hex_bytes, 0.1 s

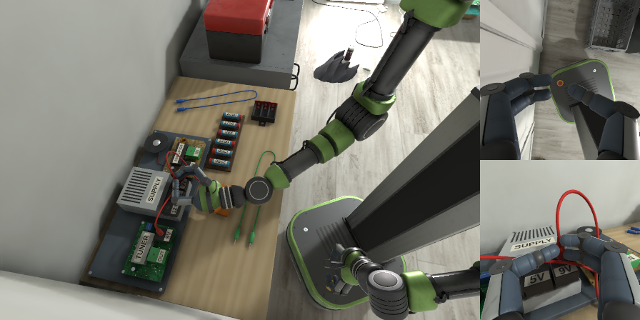R -200 645 331, -88 1 48, 48 -2 88, 2, tips 0 -9 127, 12 9 131, -12 11 131. L 245 843 116, -26 97 3, 13 0 99, 21, tips 0 19 130, 12 -19 130, -12 -19 130. Base. Camera 1585, -2 86 51, 100 3 0

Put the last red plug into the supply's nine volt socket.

7E57FD7FD800800800FFF800800800800800800800800800800800800800800800D40800800800800800800800800800800800800
